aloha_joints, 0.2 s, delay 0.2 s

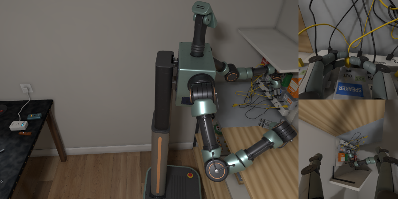R joints 11 41 122 86 -80 -127, 476 -177 286, 30 76 -58, -93 36 0, 126, tips 0 -75 146, 12 74 147, -12 74 147. L joints 48 12 54 11 -94 -85, 670 343 111, 14 -3 -99, -20 98 -6, 5, tips 0 11 128, 12 -7 132, -12 -14 132. Torso joints 799. Base. Camera -70 -1085 1096, -9 79 -60, 99 11 0
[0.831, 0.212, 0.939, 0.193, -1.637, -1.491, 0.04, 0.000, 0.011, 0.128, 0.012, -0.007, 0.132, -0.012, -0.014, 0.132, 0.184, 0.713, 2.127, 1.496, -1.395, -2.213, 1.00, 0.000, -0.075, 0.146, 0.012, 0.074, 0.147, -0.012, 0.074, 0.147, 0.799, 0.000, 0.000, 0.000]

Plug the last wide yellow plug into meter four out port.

[0.834, 0.215, 0.930, 0.194, -1.629, -1.489, 0.00, 0.000, -0.002, 0.120, 0.012, 0.007, 0.123, -0.012, 0.000, 0.123, 0.185, 0.711, 2.125, 1.495, -1.397, -2.213, 1.00, 0.000, -0.075, 0.146, 0.012, 0.074, 0.147, -0.012, 0.074, 0.147, 0.799, 0.000, 0.000, 0.000]
